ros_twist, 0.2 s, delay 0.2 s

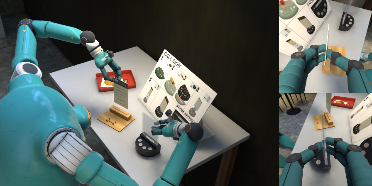R 440 -136 152, -8 85 -52, 99 11 2, 1, tips 0 -11 145, 12 7 146, -12 7 146. L 427 173 212, 30 -60 -74, -92 -38 -7, 0, tips 0 8 144, 12 -4 146, -12 -4 146. Base. Camera -204 -968 1134, 44 66 -61, 84 -54 2

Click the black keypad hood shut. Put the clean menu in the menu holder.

right_twist: {linear: {x: 0.000, y: 0.000, z: 0.000}, angular: {x: 0.00, y: 0.00, z: 0.00}}
right_gripper: {position: 0.000}
right_thumb: {thumb_x: 0.000, thumb_y: 0.000, thumb_z: 0.000}
right_index: {index_x: 0.000, index_y: 0.000, index_z: 0.000}
right_middle: {middle_x: 0.000, middle_y: 0.000, middle_z: 0.000}
left_twist: {linear: {x: 0.085, y: -0.163, z: 0.111}, angular: {x: 0.08, y: 0.02, z: -0.17}}
left_gripper: {position: 0.000}
left_thumb: {thumb_x: 0.000, thumb_y: 0.000, thumb_z: 0.000}
left_index: {index_x: 0.000, index_y: 0.000, index_z: 0.000}
left_middle: {middle_x: 0.000, middle_y: 0.000, middle_z: 0.000}
cmd_vel: {linear: {x: 0.000, y: 0.000}, angular: {z: 0.00}}
